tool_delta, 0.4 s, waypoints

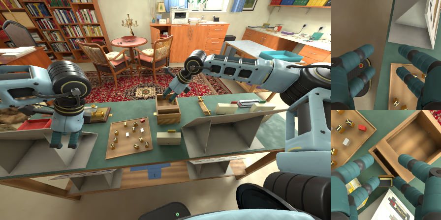R 21 349 450, -39 88 26, 55 0 84, 32, tips 19 -24 131, 19 24 131, -19 18 131, -19 -17 131. L -314 322 192, -46 88 -14, -27 1 96, 32, tips 19 24 131, 19 -24 131, -19 -24 131, -19 24 131. Base. Head -18 45. Camera 569, 0 70 71, 100 0 0

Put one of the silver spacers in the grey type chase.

R500500500500500500501t500500500i500500500m500485495r500515495 L396574543499499500501t500500500i500500500m500500500r500500500 B500500500
